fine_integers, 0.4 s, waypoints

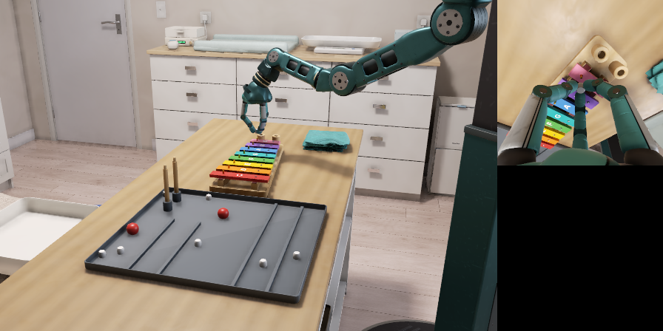R 650 221 877, -1 0 -100, -58 -81 1, 11, tips 0 -13 153, 13 7 153, -11 7 152. Base. Camera -761 1054 1366, 81 -46 -35, -49 -87 0
64993,22129,87700,29840,-9549,-181,1055,0,-1306,15259,1268,732,15297,-1128,651,15181,0,0,0

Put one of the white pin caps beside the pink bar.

65554,21985,86805,29856,-9511,-50,0,100,-506,14959,268,-68,14797,-428,251,14881,-1,0,2
